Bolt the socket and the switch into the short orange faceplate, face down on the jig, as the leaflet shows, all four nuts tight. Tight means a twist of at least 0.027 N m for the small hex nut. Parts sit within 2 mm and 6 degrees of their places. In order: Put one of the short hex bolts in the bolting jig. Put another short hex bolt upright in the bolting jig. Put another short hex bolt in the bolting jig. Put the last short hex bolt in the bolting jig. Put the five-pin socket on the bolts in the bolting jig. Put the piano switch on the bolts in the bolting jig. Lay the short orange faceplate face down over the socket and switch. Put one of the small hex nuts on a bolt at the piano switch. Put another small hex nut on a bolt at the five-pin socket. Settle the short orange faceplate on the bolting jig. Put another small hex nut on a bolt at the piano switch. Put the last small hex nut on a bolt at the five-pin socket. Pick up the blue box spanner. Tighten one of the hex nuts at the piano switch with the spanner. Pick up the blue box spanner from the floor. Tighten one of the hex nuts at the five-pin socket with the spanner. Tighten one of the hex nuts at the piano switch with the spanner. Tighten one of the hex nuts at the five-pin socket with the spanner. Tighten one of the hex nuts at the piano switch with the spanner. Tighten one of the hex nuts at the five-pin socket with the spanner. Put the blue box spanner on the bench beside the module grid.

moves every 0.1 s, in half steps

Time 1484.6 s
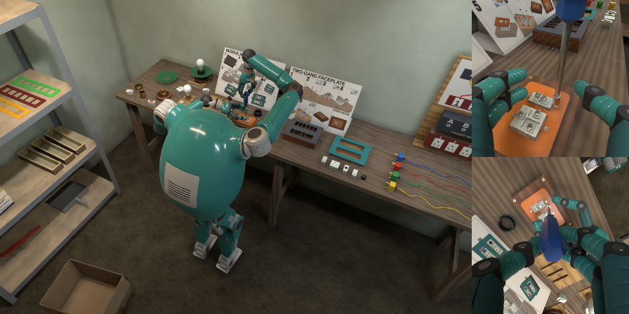C548 R513780622495600500421497439012t500485645i512517646m488511646e566738568 L511817625593534489489500401050t500534645i512467647m488467646e393823602

R503502491501392499500 L506502497
R503498491501392499500e503494497 L506500497
R503500494501392499500e503482494 L504500498
R503500494504392498500
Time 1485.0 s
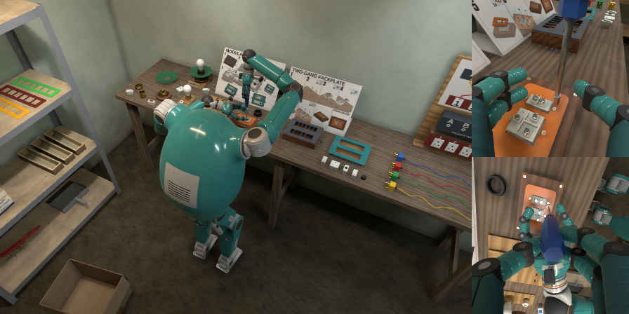C548 R514780620497600498490498401012t500485645i512517646m488511646e566738568 L512817624593534489489500401050t500534645i512467647m488467646e394824602

R503500494503400500500 L501500499
R501500496501438499500
hold
R500498500500498500500
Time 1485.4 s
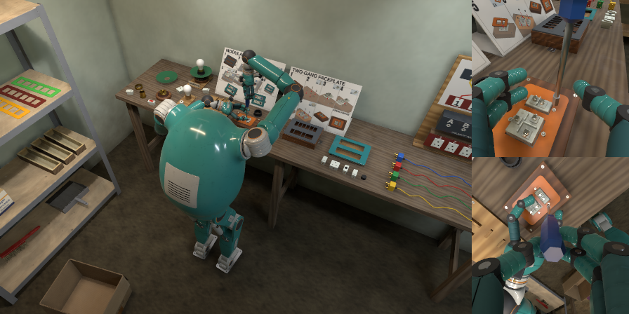C548 R514780619498600499537500407012t500485645i512517646m488511646e567739568 L513817624593534489489500401050t500534645i512467647m488467646e395824602

hold
hold
R500500500500500500500
R500502500
R503508503499498501500
